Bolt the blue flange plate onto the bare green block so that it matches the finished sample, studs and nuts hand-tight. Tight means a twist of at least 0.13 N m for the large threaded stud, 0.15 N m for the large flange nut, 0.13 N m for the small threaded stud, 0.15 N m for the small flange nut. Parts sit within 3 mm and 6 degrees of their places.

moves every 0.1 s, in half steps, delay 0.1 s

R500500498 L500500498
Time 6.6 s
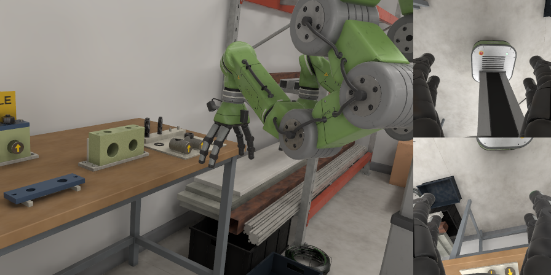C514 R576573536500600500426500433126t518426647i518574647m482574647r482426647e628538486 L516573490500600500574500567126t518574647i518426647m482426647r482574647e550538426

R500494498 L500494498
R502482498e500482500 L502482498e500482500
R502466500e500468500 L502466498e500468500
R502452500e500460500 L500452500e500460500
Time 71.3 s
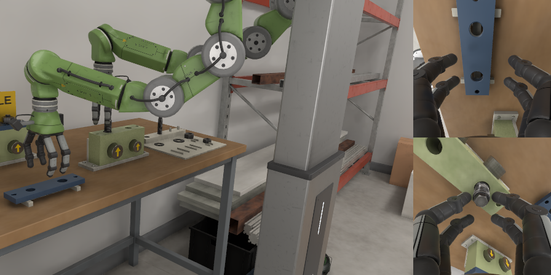C514 R417569550499600500529500404027t519478647i518521647m482521646r482479646e494515555 L397588486500600500418500557070t518544647i518458647m482458647r482543647e474534481

R515498487500384500500
R517498489500386500500
R518498492500386500500
R519498496502384500500
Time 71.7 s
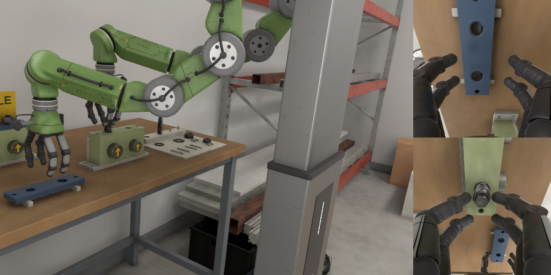C514 R419569547500600500591500458027t519478647i518521647m482521646r482479646e496515554 L398588486500600500418500557070t518544647i518458647m482458647r482543647e474534481

R520500500502386500500
R520498504500386500500
R519498506500384500500
R518498510500384500500
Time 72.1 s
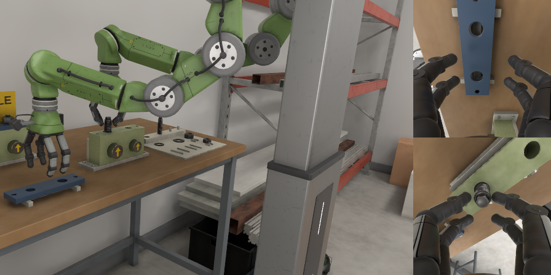C514 R423569547500600500591500540027t519478647i518521647m482521646r482479646e499516554 L398588486500600500418500557070t518544647i518458647m482458647r482543647e474534481

R516500514500386500500
R511500515500386500500
R509498516500384500500
R506498518500384500500
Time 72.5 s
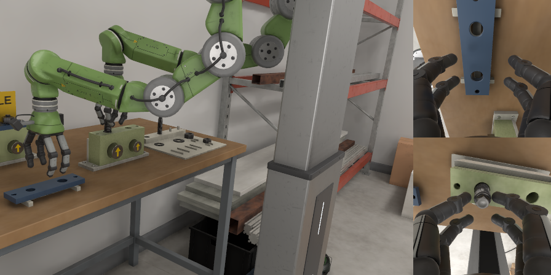C514 R425569549500600500530500595027t519478647i518521647m482521646r482479646e502515555 L398588486500600500418500557070t518544647i518458647m482458647r482543647e474534481

R503498517500388500500
R501498515500404500500
R499498512502424500500
R501498506502458500500
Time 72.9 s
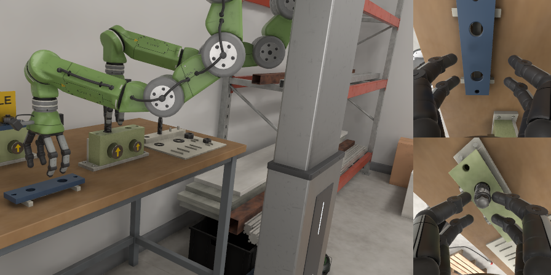C514 R425569553500600500457500590027t519478647i518521647m482521646r482479646e502512557 L397588486500600500418500557070t518544647i518458647m482458647r482543647e474534481

R502498502500486500500
hold
hold
R502498498500504502500t499503500i500497500m500498500r500502500
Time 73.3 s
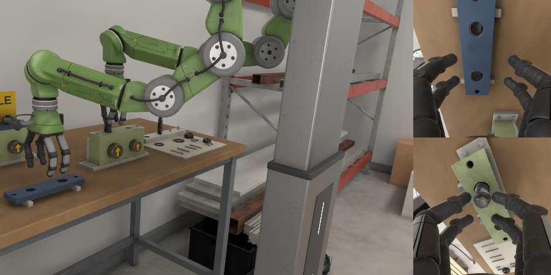C514 R425569553500600500446500584027t519478647i518521647m482521646r482479646e502511557 L397588486500600500418500557070t518544647i518458647m482458647r482543647e474534481

R504498499500510502500t499505500i500495500m500496500r500504500
R505498497500526500500t500505500
R506498493500548500500t500504500i500499500m500496500r500504500
R506498489500580500500t500505498i500492497m500494498r500506498
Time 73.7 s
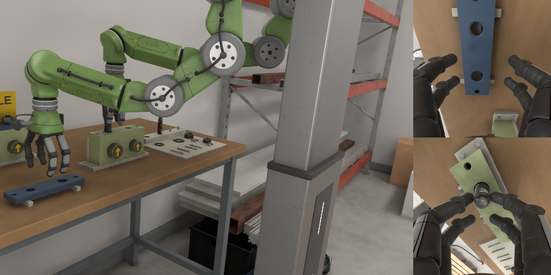C514 R425569553500600500458500591021t518482647i518519647m482518646r482482646e502511557 L398588486500600500418500557070t518544647i518458647m482458647r482543647e474534481

R507500485500606500500t500515494i500477490m500480492r500519492
R502500482500618500500t500522489i500466483m500471485r500529485
R497498483498622500500t500520490i500470485m500480489r500520489
R495498485498622500500t500519492i500473488m500487494r500513494
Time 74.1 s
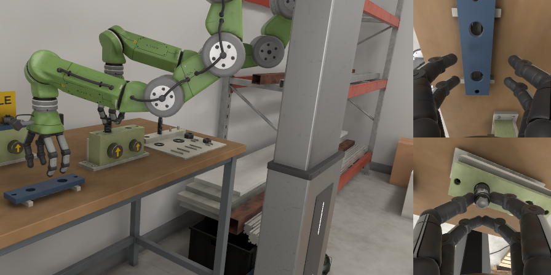C514 R425569549500600500533500594017t518484646i518517646m482505642r482495641e502514555 L397588486500600500418500557070t518544647i518458647m482458647r482543647e474534481

R493498486500620500500t500516494i500476490m500490496r500510496
R490498490500620500500t500515494i500478491m500492497r500508497
R487498493500622502500t500513495i500480493m500494498r500506498
R486498497500622502500t500512496i500483494m500497499r500503499
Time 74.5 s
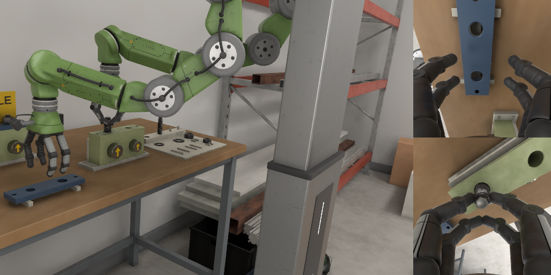C514 R422569547500600500594500533018t518483646i518517646m482506642r482494642e499516554 L397588486500600500418500557070t518544647i518458647m482458647r482543647e474534481

R487498501500620500500t501510497i500485495m500499500r500501500
R487498505500620500500t501509497i500487496m500501500r500499500
R488500510500620500500t500507497i500490497m500502501r500498501
R489500512500622500500t500506498i500492498m500504502r500496502
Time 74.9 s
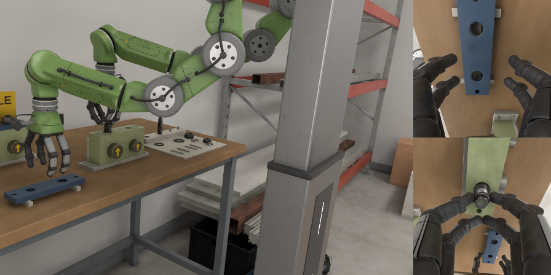C514 R419569547500600500585500448018t519483647i518517647m482507643r482493643e496515554 L398588486500600500418500557070t518544647i518458647m482458647r482543647e474534481

R493500515500620502500t500505499i500493498m500505502r500495502
R496500518500622502500i500494498
R500498518500620500500t500504499m500503501r500497501
R504500519500620500500i500495499m500503501r500497501
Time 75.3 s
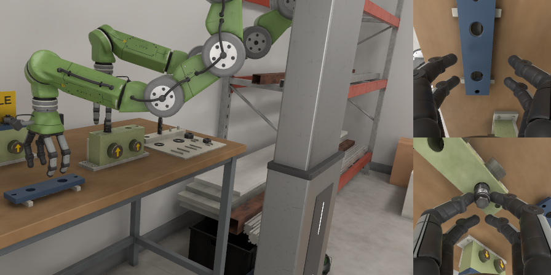C514 R417569550500600500513500401019t518483647i518518647m482512645r482488645e494516555 L398588486500600500418500557070t518544647i518458647m482458647r482543647e474534481

R506500518500620502500t500503499r500497501
R511500517500622502500i500496499m500503501
R515500516498622500500m500502500
R518500512498620500500i500495498m500501500
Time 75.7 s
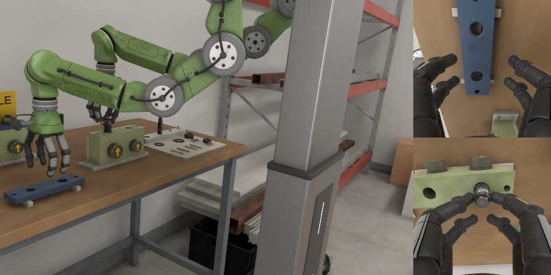C514 R418569554499600500432500427020t518483647i518518647m482515646r482485646e495518557 L398588486500600500418500557070t518544647i518458647m482458647r482543647e474534481

R519500508500620500500i500494498m500499499r500501499
R520500504500622500500t500505498i500492497m500497499r500502499
R520500500500618500500t500506498i500491497m500496499r500504499
R519500498500602500500t500508497i500489496m500495498r500505498
